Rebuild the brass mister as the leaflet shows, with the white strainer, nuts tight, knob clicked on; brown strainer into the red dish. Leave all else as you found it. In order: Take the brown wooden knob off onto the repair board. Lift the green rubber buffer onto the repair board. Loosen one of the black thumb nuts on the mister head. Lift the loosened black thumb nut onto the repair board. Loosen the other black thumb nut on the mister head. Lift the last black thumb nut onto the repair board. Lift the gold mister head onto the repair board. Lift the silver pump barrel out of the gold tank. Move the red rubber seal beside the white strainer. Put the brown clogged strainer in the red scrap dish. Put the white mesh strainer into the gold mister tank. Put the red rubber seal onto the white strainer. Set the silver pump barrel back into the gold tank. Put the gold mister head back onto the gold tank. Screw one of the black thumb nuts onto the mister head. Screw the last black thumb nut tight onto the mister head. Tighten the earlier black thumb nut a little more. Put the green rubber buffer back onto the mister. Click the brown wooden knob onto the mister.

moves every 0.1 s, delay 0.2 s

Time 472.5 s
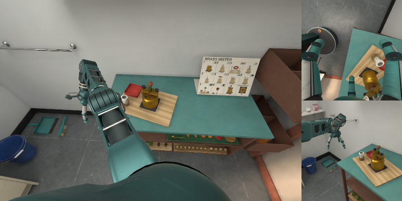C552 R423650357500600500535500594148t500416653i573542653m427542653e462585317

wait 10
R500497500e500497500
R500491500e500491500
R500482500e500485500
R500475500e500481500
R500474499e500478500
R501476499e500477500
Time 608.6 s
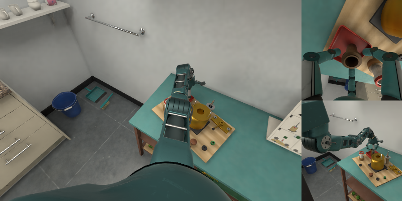C552 R554662396500600500428500431064t500460649i535520648m465520649e524599321

R500490500
R499481499t500501497i498499496m502499496
R492475494t500504496i499499500m501500500
R482473487499501500500t500504499i495497499m505497499
R468480478499502500500t500501499i498499497m501499497
R457490470499503500500t500501499i499499499m501499499
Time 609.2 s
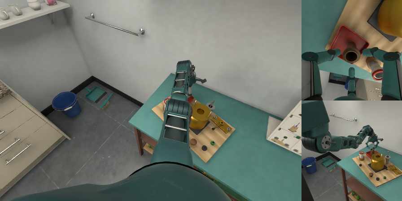C552 R553656396500600501427500431062t500461646i534520646m466520647e523602319

R452500466499503500500t500505498i495497498m505497498
R454505468499503500500t500500499i500500498m500500498
R467511476t500499500i499499499m501499499
R481515486499502501500t500503498i495497497m505497497
R492512495499501501500t500499499i501501500m499501500
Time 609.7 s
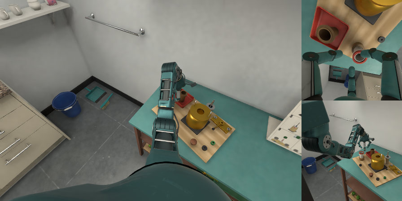C552 R533651381501600501424501435051t500466644i529517644m471517644e512620309

R497506499t500503498i497498498m503498498
Rt500497500i505503500m496502500
R500500500t500498500i504502500
Rm496502500
hold
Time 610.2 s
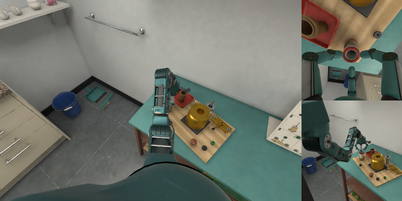C552 R527655378500600500423500436049t500466643i528516642m472516642e509623306

R500501500t500500499
R500508501
R500516501
R500520501t500499500
R500519500t500501498i498499496m502499496
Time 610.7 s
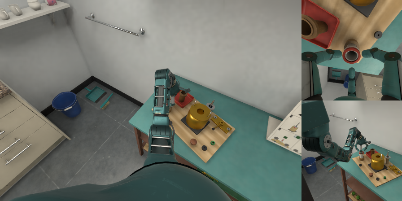C552 R527657378500600500424500436056t500464642i532518642m468518642e509624306

R500513500t500505495i496498494m504498494
R500506500i496498495m504498495
R500501500t500503497i496498498m504498498
Rt500500502i498499500m502499500
Rt500502503i494497498m506496498
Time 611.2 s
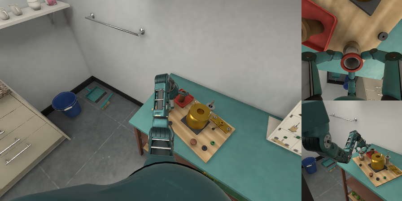C552 R527664378500600500424500436049t500467638i528516637m471516637e509625304

Rt500506500i490494495m510494495
R500498500t500508498i489494495m511494495
R500490500
R500479500i491495496m509495496
R503467495
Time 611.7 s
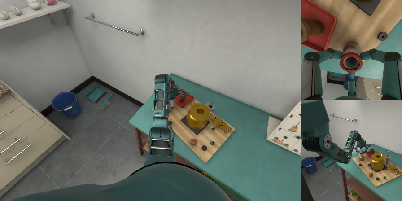C552 R527664378500600500423500436046t500468640i527515637m473515637e509625304

R508460489
R518457478
R527456469
R536457465
R541459467
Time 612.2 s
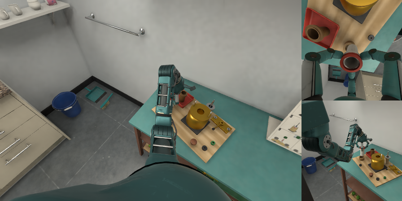C552 R533645372500600501423500436046t500468641i527515637m473515637e511623306

R542467473t500508496
R543477478
R550488483
R554497486i492494497m508495497
R544507491
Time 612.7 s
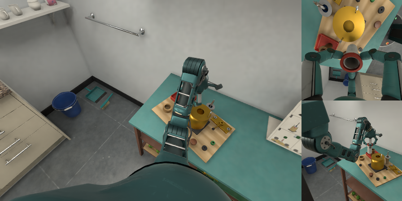C552 R554628357500600500424500436046t500468640i527515637m473515637e524621305

R527513496i493495497m507495497
R511512499t500507497i493495497m507495497
R502506500i493495497m507495497
R499502500i493495497m507495497
R500502500i493495497m507495497
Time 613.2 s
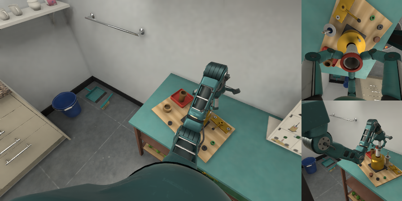C552 R570632354500600500424499436046t500468640i527516637m473516637e534620302

R500501500i494495498m506495498
Ri494495498m506495498
Rt500506497i494495498m506495498
Rt500508496i492494496m508494496
R500501500i491493496m509494496
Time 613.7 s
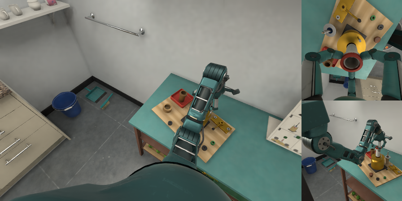C552 R569632354500600500423500436047t500468640i527516638m473516638e534621301

R501505501i491493496m509494496
R501510501i492494496m509494496
R501516501t500508496i492494496m508494496
R500521501i492494496m508494496
R500527500i492494496m508494496
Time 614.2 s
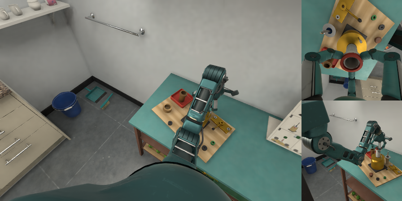C552 R570635355500600500423500436046t500468640i527516638m473516638e533622301

R499530499i492494496m508494496
R499528499i492494496m508494496
R499521500i492494496m508494496
R500513500i492494496m508494496
R500507499t500507495i494495497m506495497
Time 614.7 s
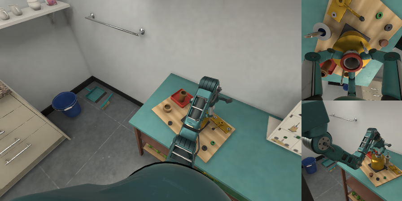C552 R570649355500600500423500436046t500468640i527516638m473516638e531627295

Rt500502499i498498499m502498499
R500499500t500499501i500500501m500500501
R500497500t500499502i501500502m499501502
R500495500t500498503i501501503m499501503
R500495500t500499503i502501504m498501504
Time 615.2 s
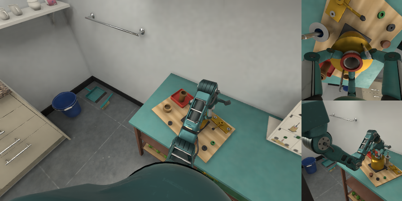C552 R570652354500600500423500436049t500467640i528516639m472516639e530629294

R500495500t500495507i504503508m496502508
R500495500i505503507m495503507
R500495500t500496503i504502504
Ri502501501m498501501
hold
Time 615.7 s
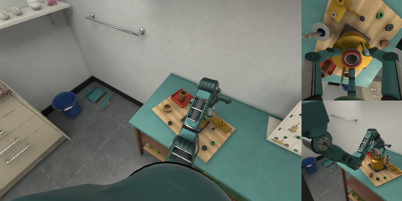C552 R570649355500600500423500436061t500461648i534520648m466520648e530628295

Ri501501500
Rt500499500
R500499500
R500492500m499500500
R501482501t500502497i498499496m502499496
R503468503t500502499i498499500m502499500
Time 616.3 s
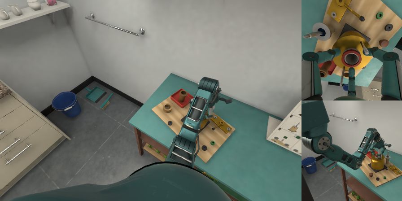C552 R570649355500600500423500436065t500459648i535520648m465520648e530628295

R507459505500501500500t500505499i493496498m507496498
R511462508t500502498i499500499m501500499
R516474511500501500500t500503499i495497498m504498498
R525490518500502500500t500506498i492495497m508495497
R533503523500502500500t500498499i502501498m498501498
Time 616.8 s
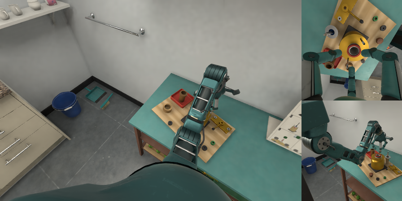C552 R572633357500600500423500436055t500464646i531518646m470518646e535619302

R536516525500502500500t500499499i501501499m499501499
R535523524500503500500t500503498i497498498m503498498
R525524518t500498499i503502500m497502500
R513519510
R505512504
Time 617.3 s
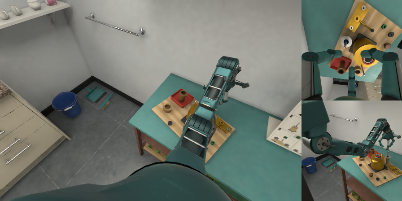C552 R588636368499600499421498439050t500466643i528516643m472516643e543607308

R501505501
R500502500501500499500
hold
hold
hold
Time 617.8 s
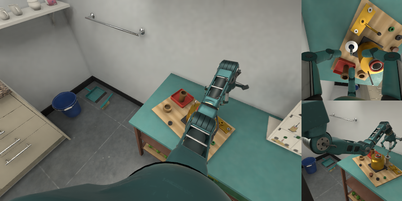C552 R592641370500600500420500440058t500463643i532518643m468519643e544606308

R500507500
R500514500
R500521500
R500523500
R500525500
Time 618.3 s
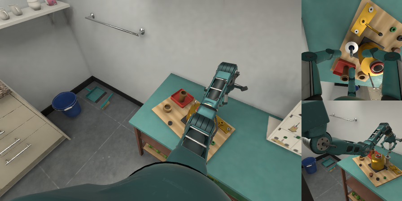C552 R592644370500600500420500440058t500462643i532519643m468519643e544608307

R500525500
R500525500
R500524500
R500522500
R500518500t500502498i498499496m502499496
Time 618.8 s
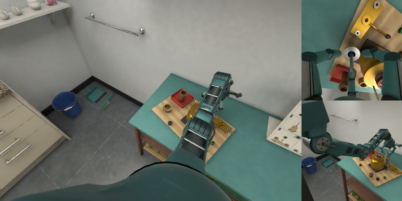C552 R592657370500600500420500440058t500462643i532519643m468519643e542611305

R500511500t500506493i493496493m507496493
R500505500t500505494i496498494m504498494
Ri497498497m504498497
Rt500501503i499499500m502499500
Rt500503504i494497499m506496499
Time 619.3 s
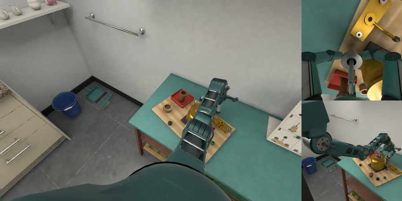C552 R592665370500600500420500440049t500467638i528516638m472516638e542612305

Rt500507500i490494496m510494496
R500498500t500508498i490494496
R499490499
R498477498
R494458496
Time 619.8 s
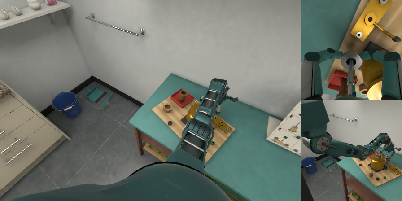C552 R592665371500600500420500440047t500467641i527515638m473516638e542612305

R491444494
R489436492
R487438491
R483448488
R478462484
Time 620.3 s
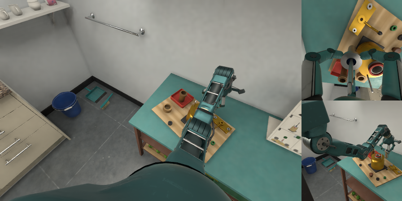C552 R588643368500600501420501440046t500467641i527515638m473516638e542611306

R468476477
R462487473499501501500t500508496i492495497
R467500477
R479509485
R490511493
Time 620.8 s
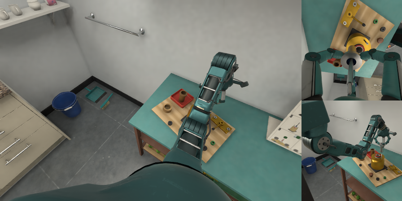C552 R575625358500600501420501440046t500468641i527515638m473516638e538614306

R498507498
hold
R500501500
hold
Rt500508496m508495497
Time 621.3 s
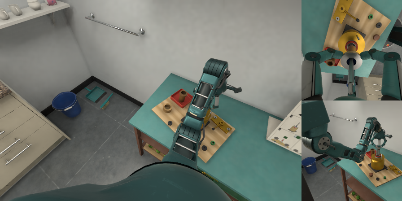C552 R569629354500600500420500440046t500468641i527516638m473516638e534618303

R500500500
hold
R500501500
R501505500
R501510501
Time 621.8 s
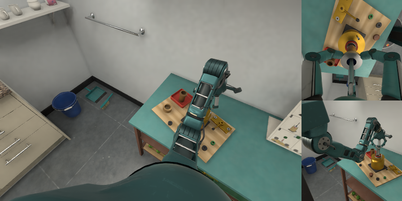C552 R569629354500600500420500440046t500468641i527516638m473516638e534619303

R500517501
R500522500
R499528499
R499531499
R499528500
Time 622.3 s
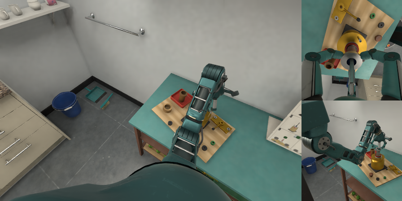C552 R570636355500600500420499440046t500468641i527516638m473516638e533622301

R499521500
R499513500
R500508499t500508495i494496498m506496498
R500503500t500502499i498499499m502499499
Rt500499501i500500501m500500501
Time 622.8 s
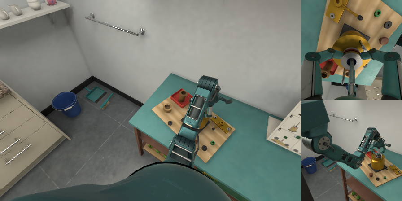C552 R569648355500600500420500440046t500468641i527516638m473516638e530627295

Rt500498503i501501502m499500502
Ri501501504m499501504
Rt500498504i502501504m498501504
Rt500495506i504503508m495503508
Rt500494506i505503506m495503506
